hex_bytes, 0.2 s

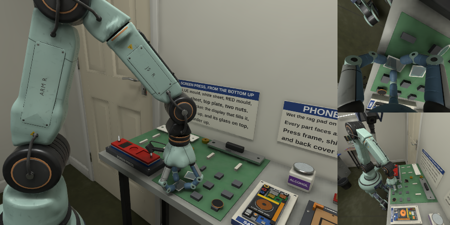R 30 424 540, 0 100 0, 75 0 66, 32, tips 0 -25 132, 21 11 131, -22 11 131. Base. Camera 422, 0 33 94, 100 0 0

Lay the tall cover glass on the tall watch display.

8478086CB800800800E08800800800800800800800800800800800800
